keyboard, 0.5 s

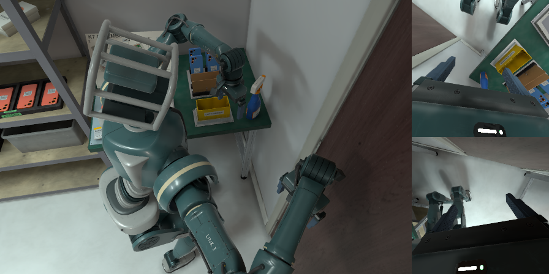R 229 746 289, 0 100 0, 54 0 -84, 110. L 66 757 681, 0 100 0, -56 0 83, 107. Base. Camera 1739, -2 81 58, 100 3 0

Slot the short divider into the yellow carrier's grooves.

L> d3 f6 w38 q18 x67
